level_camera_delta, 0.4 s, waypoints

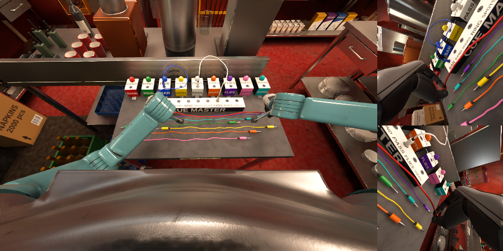R 360 472 314, 44 90 -4, 9 0 100, 2, tips 15 33 124, 16 58 126, 7 44 66. L -167 473 306, -44 90 -6, 12 0 -99, 1, tips 15 -36 123, 16 -60 124, 7 -45 63. Base. Head 0 62. Camera 611, 0 88 47, 100 0 0

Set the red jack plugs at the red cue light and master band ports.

R435450553504512523498t501505499i501495499m500500501 L457449554504488477499t500498499i500503500m499500502 B500500500 E500499
